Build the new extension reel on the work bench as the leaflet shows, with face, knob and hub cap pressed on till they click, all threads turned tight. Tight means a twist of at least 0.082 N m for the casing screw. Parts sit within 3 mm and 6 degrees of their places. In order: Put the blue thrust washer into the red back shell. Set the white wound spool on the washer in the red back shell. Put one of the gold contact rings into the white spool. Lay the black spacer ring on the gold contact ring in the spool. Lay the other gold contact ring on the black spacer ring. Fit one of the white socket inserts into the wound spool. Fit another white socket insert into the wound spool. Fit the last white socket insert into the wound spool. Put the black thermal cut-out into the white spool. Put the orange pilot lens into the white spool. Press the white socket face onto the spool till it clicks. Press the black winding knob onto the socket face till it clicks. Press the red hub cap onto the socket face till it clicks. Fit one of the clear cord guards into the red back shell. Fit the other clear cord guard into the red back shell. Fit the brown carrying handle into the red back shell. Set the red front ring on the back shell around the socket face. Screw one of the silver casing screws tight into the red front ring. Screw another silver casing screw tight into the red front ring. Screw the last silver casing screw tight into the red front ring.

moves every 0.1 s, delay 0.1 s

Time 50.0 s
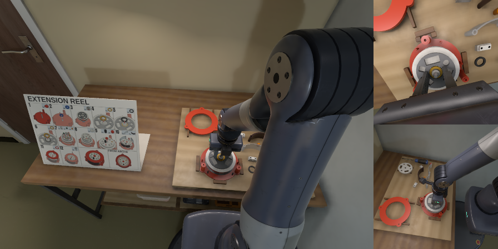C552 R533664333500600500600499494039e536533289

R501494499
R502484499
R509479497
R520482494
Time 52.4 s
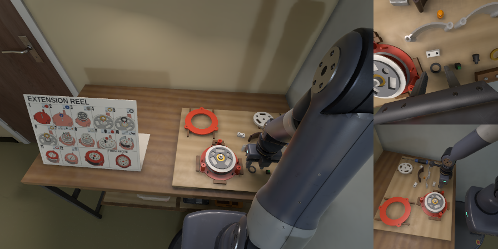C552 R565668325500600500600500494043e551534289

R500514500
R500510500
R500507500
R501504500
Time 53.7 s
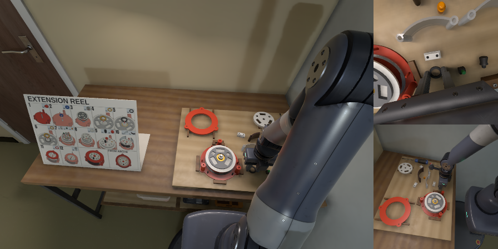C552 R565675324500600500600500494028e554538295

hold
hold
R500488499
R499475499
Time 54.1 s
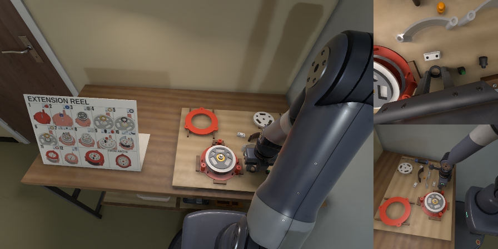C552 R565675324500600500600500494028e554538295

R497465500
R492462502
R478469505
R463480509
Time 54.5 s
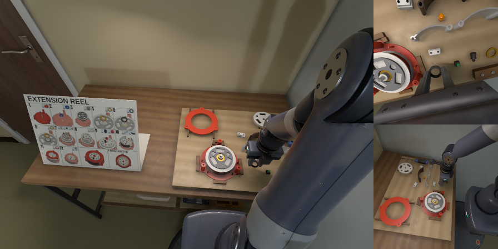C552 R563661325500600500600500494028e548531282

R452490513
R448496514
R453499512
R461503509
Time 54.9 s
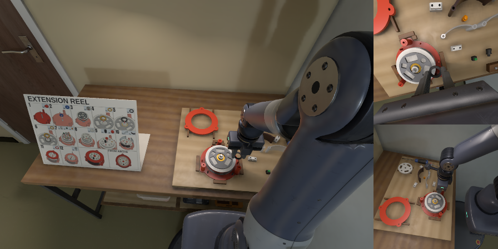C552 R545655330501600500600499494028e540530279

R476510506
R489516503
R497513501
R499508500
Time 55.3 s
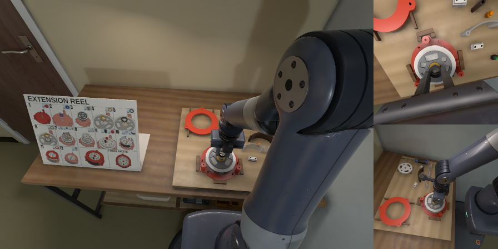C552 R533659333501600499600499494028e536531284

hold
hold
hold
hold
hold
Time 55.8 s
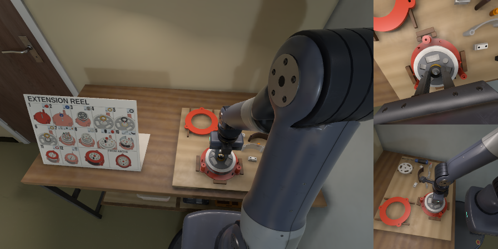C552 R533661333500600500600500494028e536532286

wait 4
R501501498
R501502497
hold
R500501500
R500503500
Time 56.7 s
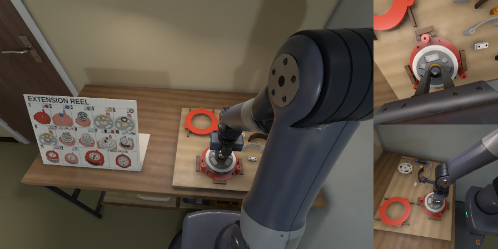C552 R533662332500600500600500494028e536532286

R500504500
R501504499
R501503499
R500502500
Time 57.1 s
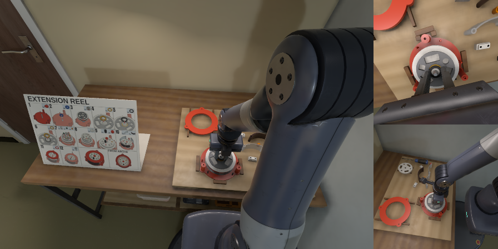C552 R533664332500600500600500494028e536533288

hold
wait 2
R501499499500500500511
hold
hold
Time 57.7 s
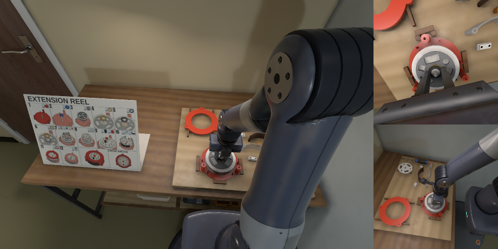C552 R533664332500600500600499494028e536533288

hold
R500500500
hold
R501494500
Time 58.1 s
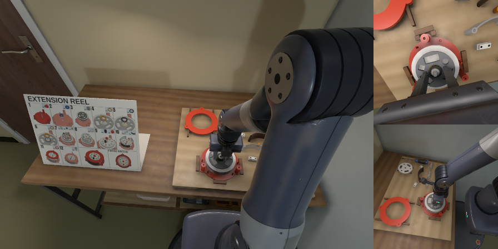C552 R533664332501600500600499494039e536533288

R502483499
R510479497500500500503
R523482495
R537489494
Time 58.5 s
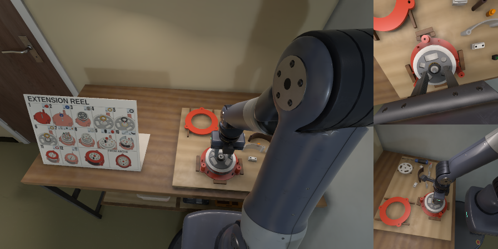C552 R534658332501600500600499494041e537531283

R549496492
R556500491
R557502490
R559502490
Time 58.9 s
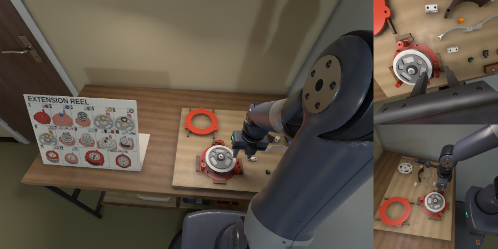C552 R554656329500600500600500494042e543530279

R558501490
R558501490
R558502490
R557502491
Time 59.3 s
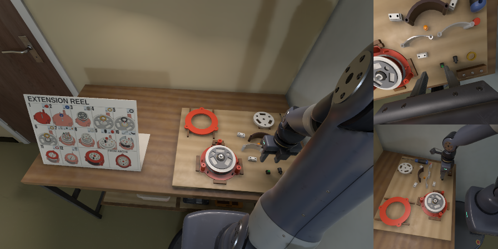C552 R579656325499600500600501494042e553531279

R554502491
R545508492
R533517494
R519523497
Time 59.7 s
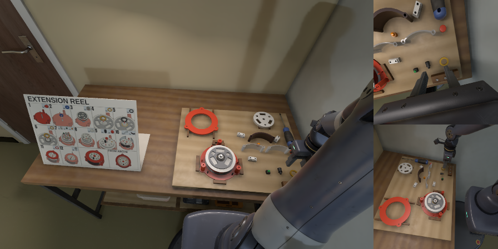C552 R601658321499600500600501494042e564534281

R508522499
R502517500
R500510500
R500505500
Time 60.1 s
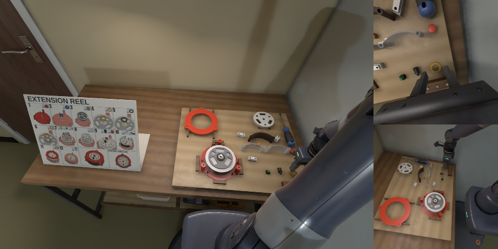C552 R606667320500600499600500494042e571539286

hold
hold
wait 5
R499507499
R499513499
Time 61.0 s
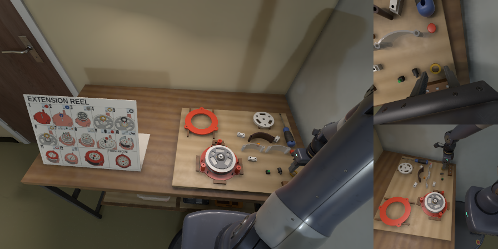C552 R606668320500600499600500494042e572540287

R499514499
R500510499
R500507500
R500505500
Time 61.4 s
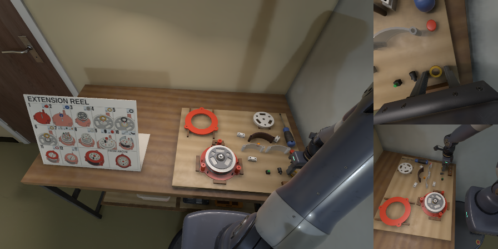C552 R606674320500600499600500494042e575542290

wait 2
R500500499500500500460
R500500500500500500460
R500500500500500500460
hold
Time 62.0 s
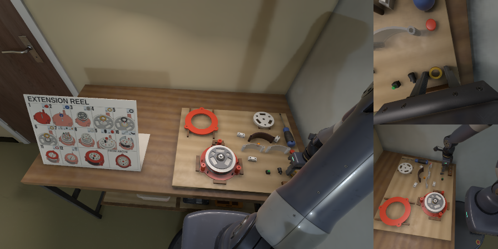C552 R606675320500600499600500494042e576543291

hold
R500500499501500500463
hold
hold
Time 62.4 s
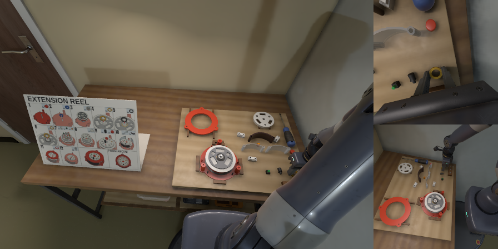C552 R606675320500600500600500494030e576543290

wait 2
R499488500
R499475500
R496465500
R491462501
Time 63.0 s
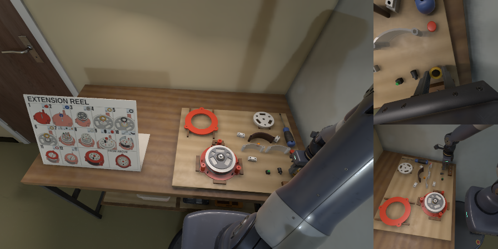C552 R606670320500600500600500494030e573540287

R476470504
R460481507
R449491509
R444497510
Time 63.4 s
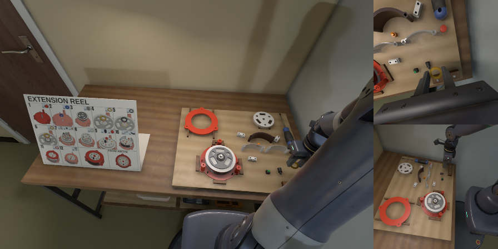C552 R596657322500600500600500494030e561533280

R441499510
R440499510
R440498510500500501500
R441498510
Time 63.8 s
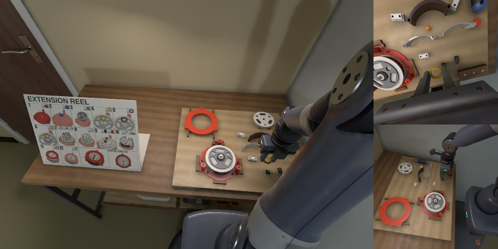C552 R571656326501600500600499494030e549530279

R441499510
R443499510
R450500509
R459503507
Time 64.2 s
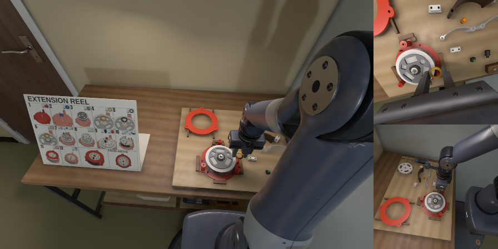C552 R545655331501600500600499494030e540530279

R474510505
R487516503
R496514501
R499508500
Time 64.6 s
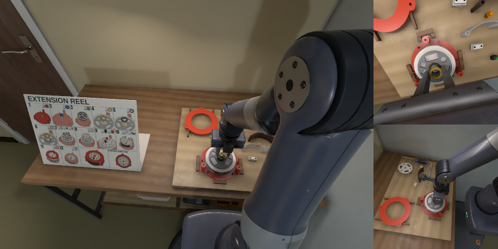C552 R533659333500600500600499494030e536531284

hold
hold
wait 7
R501501500
R501502500499499500500
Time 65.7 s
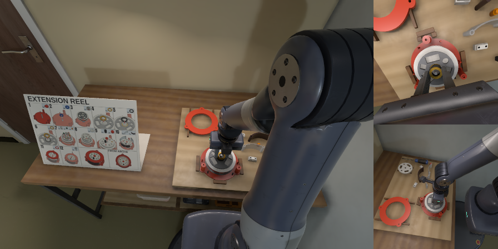C552 R533661333500600500600500494030e536532286

hold
R500501500500500500500
R500503500
R501505499
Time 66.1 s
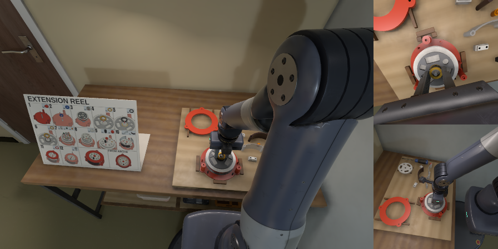C552 R533662333500600499600500495030e536533287

hold
hold
hold
R500500500500500500510
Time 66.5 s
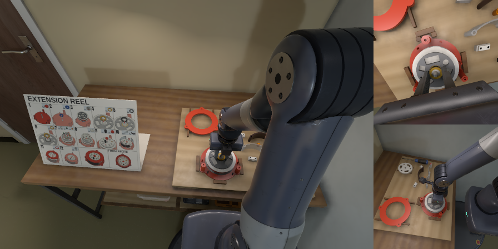C552 R533663333500600499600500495030e536533288

hold
hold
hold
R501495499
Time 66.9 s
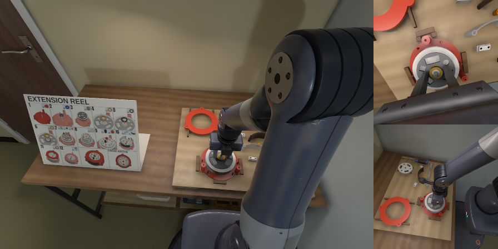C552 R533663333500600499600500495040e536533288

R502486499
R510482500500501500503
R521486501500503500500
R534493502500504500500
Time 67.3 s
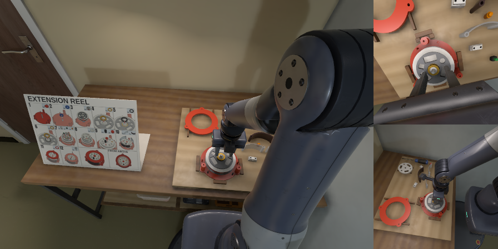C552 R536658333500600499600500494043e537531284

R545497503500505500500
R550500503500505500500
R549500503500505500500
R543503502500505499500
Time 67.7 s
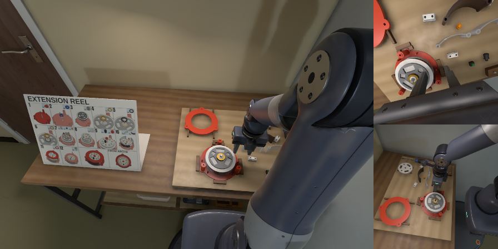C552 R555657334499600499599501486043e543531284

R534510502500504499500
R521514502
R510516500
R503513499
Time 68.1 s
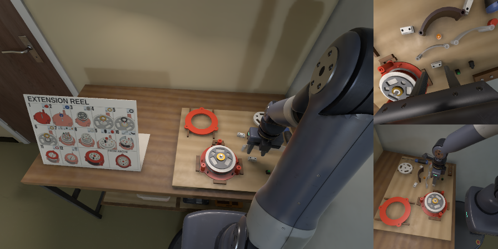C552 R567661335499600499598500482043e550534288

R500508499
R500504500
hold
R500500499
